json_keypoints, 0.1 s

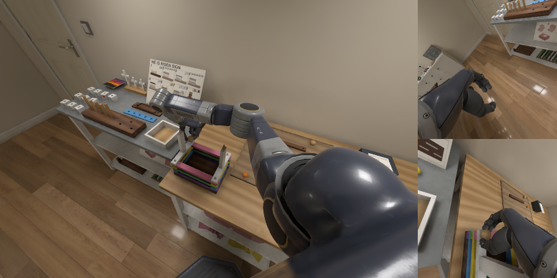R 577 -263 124, -13 13 -98, -1 -99 -13, 21, tips 16 29 124, 24 64 125, 6 67 126, -10 42 57, -22 41 51. L 386 410 251, 0 0 -100, -99 -17 0, 32, tips 15 -23 124, 23 -70 125, 7 -70 125, -10 -40 66, -22 -39 59. Base. Head -34 46. Camera 101 -45 650, 57 -39 -72, -56 -83 0
{"right": {"points": [592.4, -278.8, 241.9, 576.9, -242.3, 126.8, 576.5, -283.0, 121.2], "thumb": [15.8, 29.5, 124.0], "index": [23.9, 63.9, 125.1], "middle": [6.1, 67.1, 125.8], "ring": [-9.9, 42.1, 56.5], "little": [-21.8, 41.4, 51.0]}, "left": {"points": [386.1, 410.4, 370.5, 360.8, 405.9, 250.5, 411.7, 414.8, 250.5], "thumb": [15.1, -23.5, 124.5], "index": [23.3, -69.8, 125.0], "middle": [6.5, -70.4, 125.1], "ring": [-9.8, -40.2, 65.8], "little": [-21.7, -39.1, 59.2]}, "base": [0.0, 0.0, 0.000], "head": [-0.600, 0.804]}

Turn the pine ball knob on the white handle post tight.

{"right": {"points": [590.9, -277.6, 242.1, 575.1, -248.6, 126.0, 574.9, -274.3, 122.5], "thumb": [16.0, 34.9, 122.5], "index": [23.5, 60.8, 124.1], "middle": [6.1, 62.0, 123.8], "ring": [-9.9, 43.1, 55.5], "little": [-21.4, 41.4, 50.9]}, "left": {"points": [385.7, 410.3, 370.6, 360.0, 405.8, 250.6, 411.4, 414.8, 250.6], "thumb": [15.2, -23.2, 124.3], "index": [23.3, -69.9, 125.0], "middle": [6.5, -70.7, 125.2], "ring": [-9.9, -40.1, 65.8], "little": [-21.0, -38.9, 58.4]}}
